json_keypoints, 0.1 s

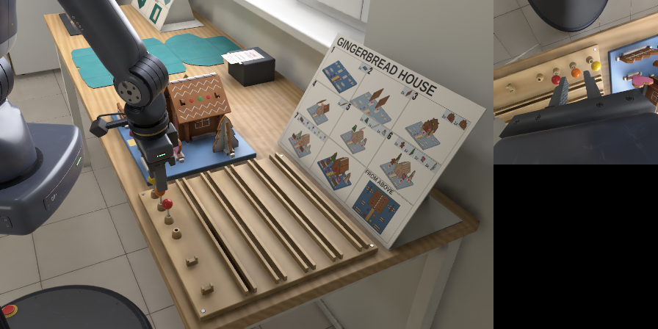R 355 33 79, -1 15 -99, -51 85 14, 32. Base. Camera 578 -691 620, -6 82 -57, 100 8 1
{"arm": {"points": [356.9, 14.9, 198.0, 368.6, 11.0, 75.8, 341.8, 55.2, 83.0]}, "base": [0.0, 0.0, 0.000]}

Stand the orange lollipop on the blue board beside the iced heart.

{"arm": {"points": [356.7, 15.9, 195.3, 368.4, 11.8, 73.2, 341.6, 56.0, 80.2]}}
